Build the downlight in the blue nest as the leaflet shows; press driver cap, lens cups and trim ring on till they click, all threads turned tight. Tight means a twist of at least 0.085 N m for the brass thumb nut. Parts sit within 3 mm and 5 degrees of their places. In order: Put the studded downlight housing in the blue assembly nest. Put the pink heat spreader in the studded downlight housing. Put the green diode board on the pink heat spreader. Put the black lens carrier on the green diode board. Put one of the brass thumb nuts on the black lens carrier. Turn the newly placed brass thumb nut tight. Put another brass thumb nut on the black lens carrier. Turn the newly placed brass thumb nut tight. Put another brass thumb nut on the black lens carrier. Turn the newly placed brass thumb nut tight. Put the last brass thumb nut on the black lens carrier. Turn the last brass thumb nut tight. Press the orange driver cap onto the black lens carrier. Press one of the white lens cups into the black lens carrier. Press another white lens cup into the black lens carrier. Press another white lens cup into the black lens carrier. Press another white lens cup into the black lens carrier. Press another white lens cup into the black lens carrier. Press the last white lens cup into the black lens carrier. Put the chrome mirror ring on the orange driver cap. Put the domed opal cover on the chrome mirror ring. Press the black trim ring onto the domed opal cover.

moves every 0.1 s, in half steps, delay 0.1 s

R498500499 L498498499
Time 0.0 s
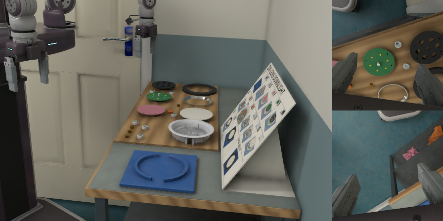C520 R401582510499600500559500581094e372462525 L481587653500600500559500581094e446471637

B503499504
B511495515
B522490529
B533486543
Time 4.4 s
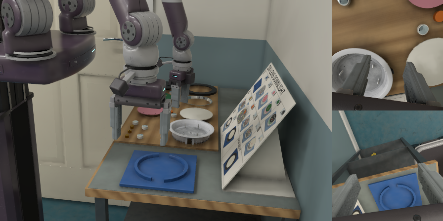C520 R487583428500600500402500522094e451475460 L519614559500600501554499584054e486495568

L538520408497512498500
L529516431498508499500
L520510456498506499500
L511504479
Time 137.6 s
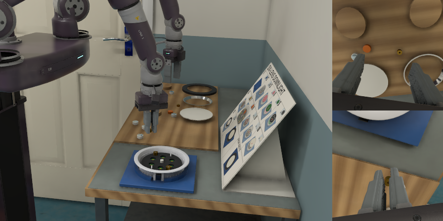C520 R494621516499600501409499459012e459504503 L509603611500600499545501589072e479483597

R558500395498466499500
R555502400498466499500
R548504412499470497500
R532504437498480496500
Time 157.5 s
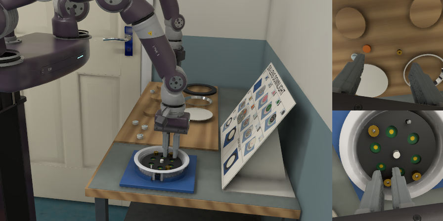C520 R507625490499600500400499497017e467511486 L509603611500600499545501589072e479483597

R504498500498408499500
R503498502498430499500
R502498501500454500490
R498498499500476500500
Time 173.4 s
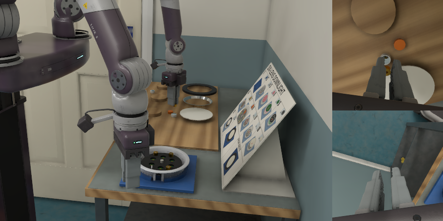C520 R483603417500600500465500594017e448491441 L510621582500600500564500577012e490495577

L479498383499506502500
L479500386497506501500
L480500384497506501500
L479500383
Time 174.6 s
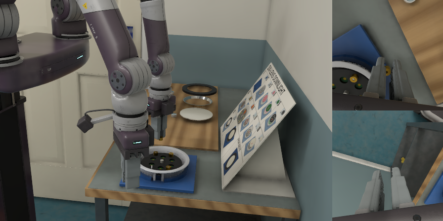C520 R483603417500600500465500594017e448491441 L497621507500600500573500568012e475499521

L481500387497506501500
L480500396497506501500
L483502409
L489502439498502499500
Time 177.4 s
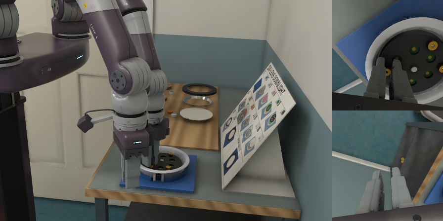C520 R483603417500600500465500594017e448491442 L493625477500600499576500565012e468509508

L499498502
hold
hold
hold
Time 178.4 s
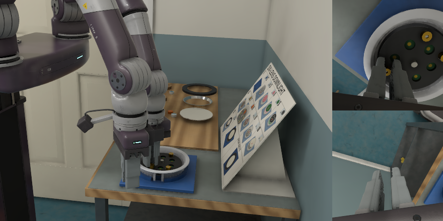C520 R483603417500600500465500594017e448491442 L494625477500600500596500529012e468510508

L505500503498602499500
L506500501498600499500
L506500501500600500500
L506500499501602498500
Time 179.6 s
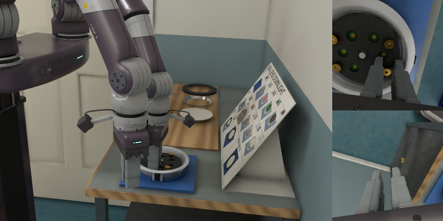C520 R483603417500600500465500594017e448491442 L497625474500600501463501407020e468513508

L499498506500454500500
L499498509500406500500
L500498512500386500500
L497498512500384500500
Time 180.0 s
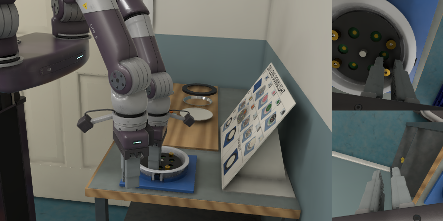C520 R483603417500600500465500594017e448491442 L496626475499600501505501400016e469513508

L495498511500382500500
L494498510500384500500
L491498506500384500500
L490498505500384500500
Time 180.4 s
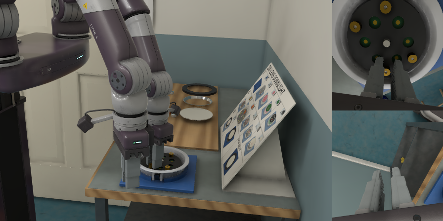C520 R483603417500600500465500594017e448491442 L495625477499600500581501441016e469511509

L490498505500384500500
L491498504500384500500
L490498501500396500500
L491498499500410500500
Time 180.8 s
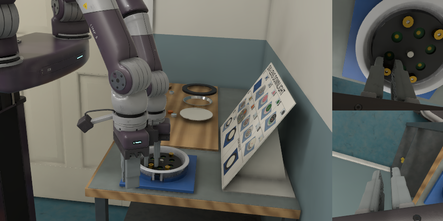C520 R483603417500600500465500594017e448491442 L494625477500600499597500523016e468510509

L494498499499430502500
L496498500499452502490
L499498502500476500500
hold
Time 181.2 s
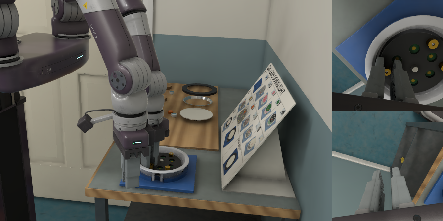C520 R483603417500600500465500594017e448491442 L493625477500600499577501564013e467510508

hold
L499498502500508500500
L502498504500550500500
L506498506500594500500
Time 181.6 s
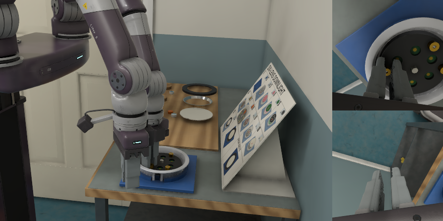C520 R483603417500600500465500594017e448491442 L493625477500600499581501559013e467510508

L507498504500614500500
L508498503500618500500
L508498503500618500500
L507498500500618500500
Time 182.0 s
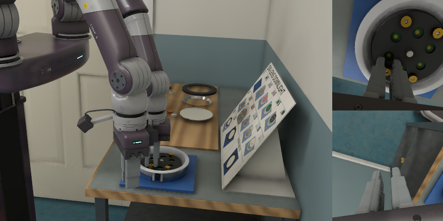C520 R483603417500600500465500594017e448491442 L494625477499600500597501478013e468511509

L507498497498618499500
L505498496498618499500
L504498493498618499500
L503498492498620499500
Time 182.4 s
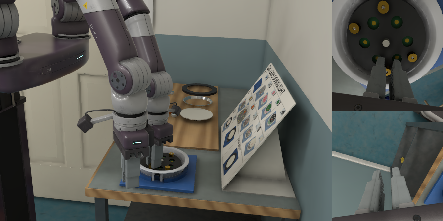C520 R483603417500600500465500594017e448491442 L496625476499600501544501410013e469513509

L500498493498618499500
L499498494498610499500
L498498496500570500500
hold
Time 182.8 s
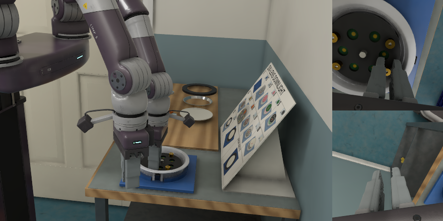C520 R483603417500600500465500594017e448491442 L496626474500600501464501407013e468514508

L499498502
hold
L499498502498500499510
L499498502498500499504
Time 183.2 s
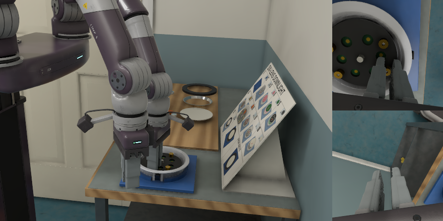C520 R483603417500600500465500594017e448491442 L496626474500600501460501408013e468513508

L499498502500492500500
L499498506499452502500
L499498509499408502500
L500498512500388500500
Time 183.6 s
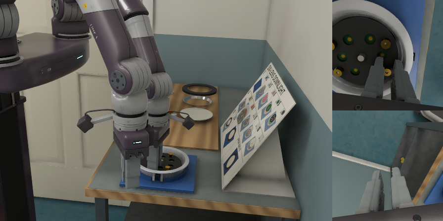C520 R483603417500600500465500594017e448491442 L496625475499600500484500401017e468513508

L497498512500384500500
L494498510500384500500
L494498510502382501500
L492498509502382501500
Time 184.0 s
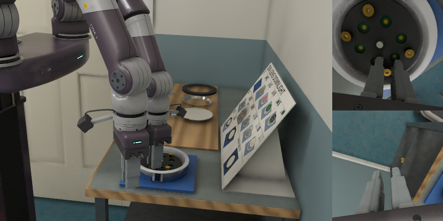C520 R483603417500600500465500594017e448491442 L496625476499600500566500424017e469512509

L491498506500384500500
L490498505500386500500
L489498503500386500500
L490498501500396500500
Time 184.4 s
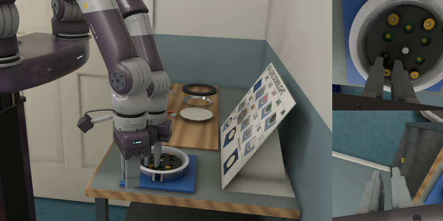C520 R483603417500600500465500594017e448491442 L494625477500600499600500503017e468511509

L491498499500410500500
L493498500500430500500
L496498500499452502490
L497498501499476502500
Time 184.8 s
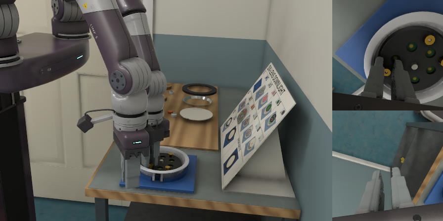C520 R483603417500600500465500594017e448491442 L493625477500600499580500560017e467510509

hold
L501498503500500500500
L501498503500508500500
L502498504500550500500
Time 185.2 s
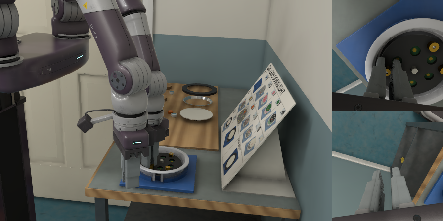C520 R483603417500600500465500594017e448491442 L493625477500600499577501564012e467510509

L506498506500594500500
L507498504498614499500
L508498503498618499500
L509498501500620500500
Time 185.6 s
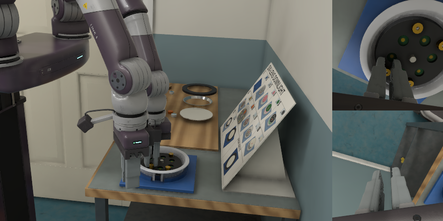C520 R483603417500600500465500594017e448491442 L494625477499600499600501500012e468511509

L507498500501616498500
L507498497498618499500
L505498496498620499500
L503498495498618499500
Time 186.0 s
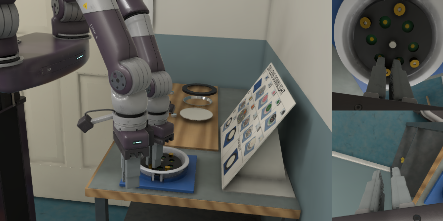C520 R483603417500600500465500594017e448491442 L496625476498600501563501422012e468513509

L501498494498618499500
L500498493498618499500
L499498494498610499510
L498498496498568499505
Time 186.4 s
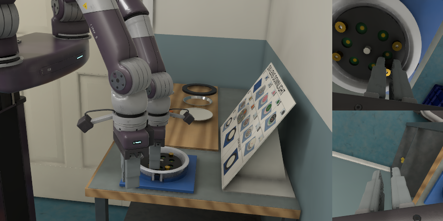C520 R483603417500600500465500594017e448491442 L496625475500600501479501402012e468514508

L498498499497524501500
hold
L498498503500492500500
L500498507500450500500
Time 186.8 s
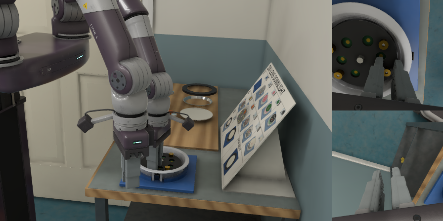C520 R483603417500600500465500594017e448491442 L496625474500600501460500408017e468514508

L501498510500406500500
L498498511500386500500
L496498510500384500500
L495498511500384500500
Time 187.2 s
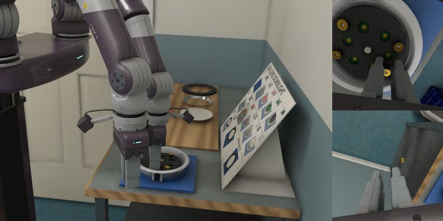C520 R483603417500600500465500594017e448491442 L496625476499600500527500404017e468513509

L494498510500384500500
L493498507500384500500
L491498506502384501500
L490498505502384501500
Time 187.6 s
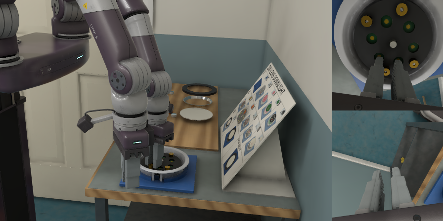C520 R483603417500600500465500594017e448491442 L495625477499600499592500460017e468512510

L489498503500386500500
L490498501500396500500
L491498499500410500500
L493498500500430500500
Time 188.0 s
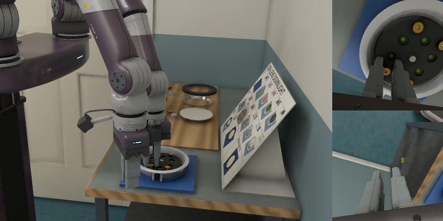C520 R483603417500600500465500594017e448491442 L493625477500600500592500539017e467511509

L496498500500452500490
L497498501499476502500
hold
hold
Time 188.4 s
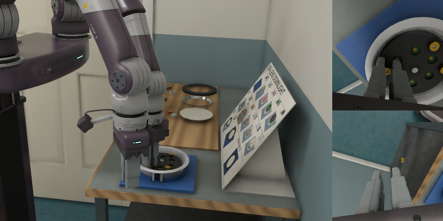C520 R483603417500600500465500594017e448491442 L493625477500600499576501565012e467511509

L500498504498508499500
L502498504498550499500
L506498506500594500500
L508498505500614500500
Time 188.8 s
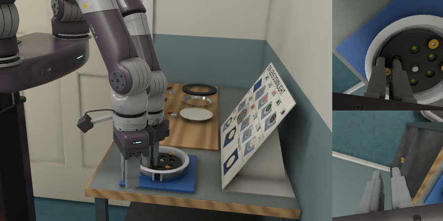C520 R483603417500600500465500594017e448491442 L493625477499600499590501543012e467511510

L508498503500618500500
L509498501499618497500
L507498500498620499500
L507498497498618499500
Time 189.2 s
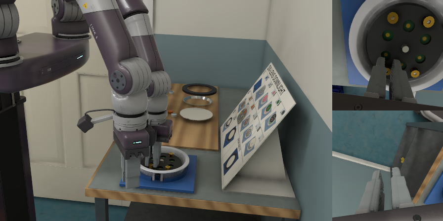C520 R483603417500600500465500594017e448491442 L495625477499600500590501457012e468512510

L506498494498620499500
L504498493498618499500
L501498494498618499500
L500498493498618499500
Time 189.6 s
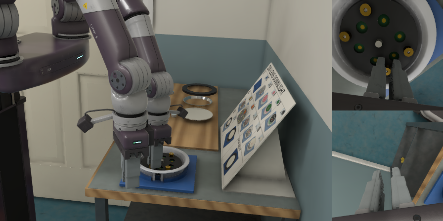C520 R483603417500600500465500594017e448491442 L496625476499600501523501403012e468514509

L499498494498610499500
L498498496498566499500
L498498499498524499500
hold
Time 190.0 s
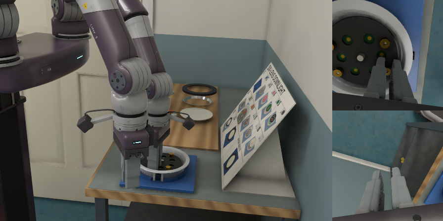C520 R483603417500600500465500594017e448491442 L496626474500600501460501408012e468514509

L499498502
L499498502500500500510
L499498502500500500505
L499498502500492500500
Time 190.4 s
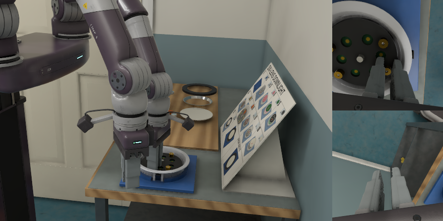C520 R483603417500600500465500594017e448491442 L496625474500600501460501409022e468514509

L499498506500452500500
L499498509498408499500
L500498512498386499500
L497498512500382500500
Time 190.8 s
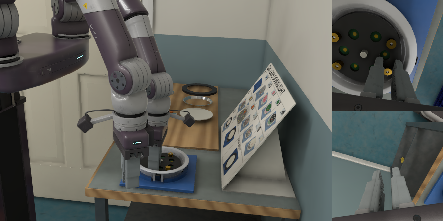C520 R483603417500600500465500594017e448491442 L496625475500600500505500400017e468513509

L495498511500384500500
L492498509500384500500
L490498508500384500500
L491498506499384502500
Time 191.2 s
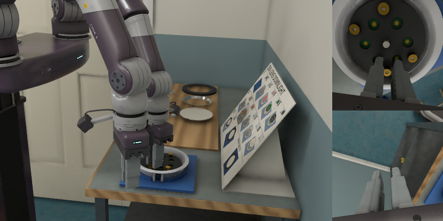C520 R483603417500600500465500594017e448491442 L495625477500600500580500441017e468512510

L491498504499384502500
L491498504502386501500
L490498501502394501500
L491498499500408500500
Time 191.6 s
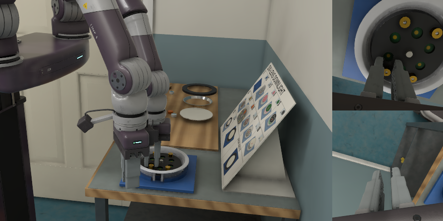C520 R483603417500600500465500594017e448491442 L494625477500600500597501523017e467511510

L493498500500432500500
L494498501500454500490
L496498502500476500500
hold
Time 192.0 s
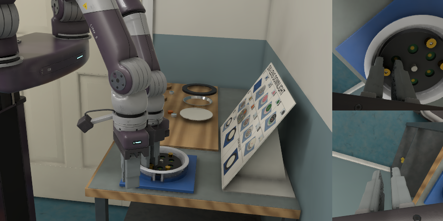C520 R483603417500600500465500594017e448491442 L493625477500600500577500564012e466511509

hold
L501500503499508502500
L502500504499550502500
L506500506498594499500
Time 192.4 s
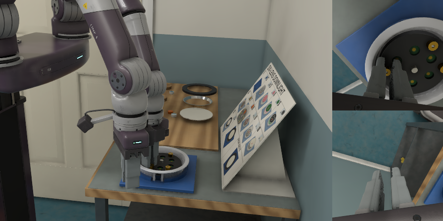C520 R483603417500600500465500594017e448491442 L493625477499600499581501559012e467511510

L508500505498614499500
L510498504500618500500
L509498501501620498500
L507498500501618498500
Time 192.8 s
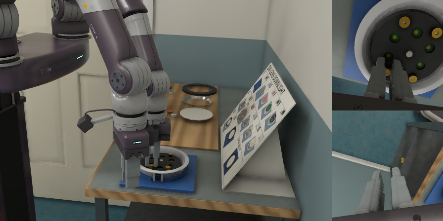C520 R483603417500600500465500594017e448491442 L495625477499600500598501478012e468512510

L507498497498618499500
L506500494498620499500
L504498493498620499500
L501498494498620499500
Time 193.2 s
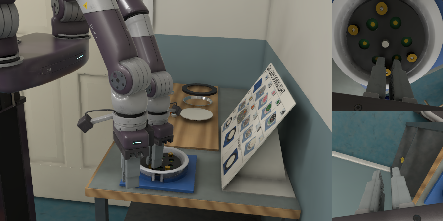C520 R483603417500600500465500594017e448491442 L496625476499600501544501410012e468514510

L500498493498620499500
L499498494498610499510
L498498496498570499504
hold
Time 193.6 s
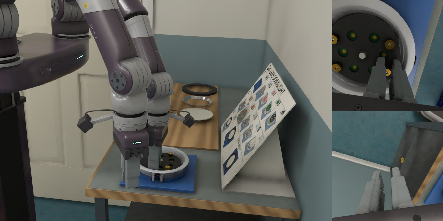C520 R483603417500600500465500594017e448491442 L496625474500600501464501407022e467514509

hold
L498498503500492500500
L500498507500450500500
L501498510500406500500
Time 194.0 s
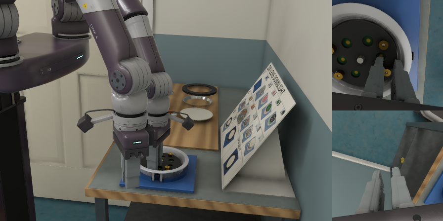C520 R483603417500600500465500594017e448491442 L496625474500600501466501406016e468514509

L498498511500386500500
L496498510500384500500
L496498510500382500500
L494498510500384500500
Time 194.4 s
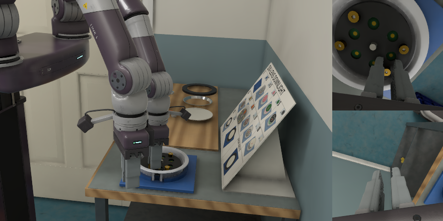C520 R483603417500600500465500594017e448491442 L496625476499600500548501412016e468513510

L492498509500386500500
L490498508500382500500
L491498504500384500500
L489498503500384500500
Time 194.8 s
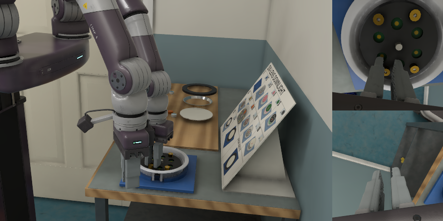C520 R483603417500600500465500594017e448491442 L495625477500600499598500480016e467512510

L490498501499394502500
L491498499499408502500
L494498499500432500500
L496498500500454500490
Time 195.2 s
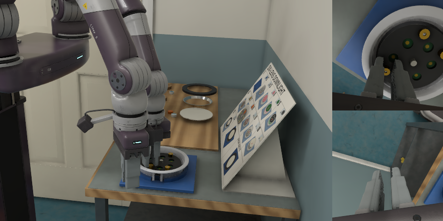C520 R483603417500600500465500594017e448491442 L493625477500600499585501552016e466511510

L497498501500476500500
hold
hold
L501498503500510500500
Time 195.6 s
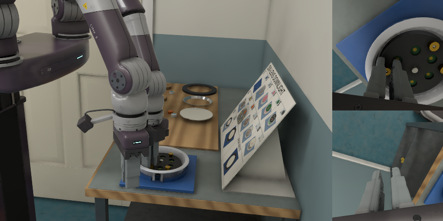C520 R483603417500600500465500594017e448491442 L493625477500600499576500565012e466511510

L502498504500550500500
L506498506500594500500
L508498505500614500500
L510498504500618500500
